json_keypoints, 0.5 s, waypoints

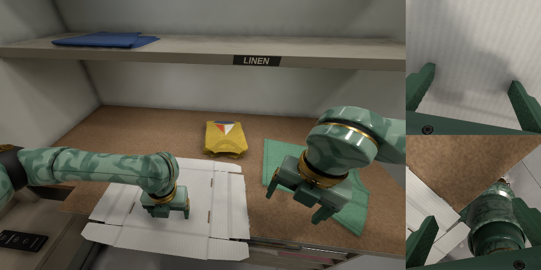R 378 -180 142, 0 0 -100, -50 -87 0, 90. L 383 127 15, 0 0 -100, 4 -100 0, 89. Base. Head 6 40. Camera 184 9 501, 76 7 -65, 10 -100 0
{"right": {"points": [377.9, -179.6, 261.6, 405.6, -132.2, 141.5, 350.4, -227.4, 141.6]}, "left": {"points": [382.4, 126.8, 134.9, 385.4, 72.6, 14.7, 380.5, 181.8, 15.0]}, "base": [0.0, 0.0, 0.000], "head": [0.098, 0.701]}

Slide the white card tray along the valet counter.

{"right": {"points": [378.8, -180.0, 261.1, 406.3, -132.4, 141.1, 351.1, -227.7, 141.2]}, "left": {"points": [381.5, 115.7, 128.4, 383.8, 62.9, 7.3, 379.7, 173.3, 9.5]}, "base": [0.1, 0.0, 0.000]}
